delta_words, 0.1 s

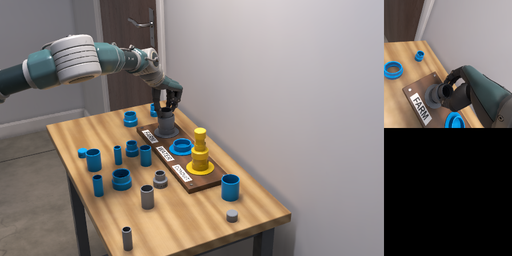R -93 697 1440, -1 100 0, 60 1 80, 34, tips 14 21 124, 24 69 125, 6 71 125, -11 43 56, -22 41 51. Base. Camera 796, -1 47 88, 100 1 0

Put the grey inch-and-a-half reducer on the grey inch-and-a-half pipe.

R down 1 open 1t500499500i501500500m500501500r500500500l501499501 B500500500
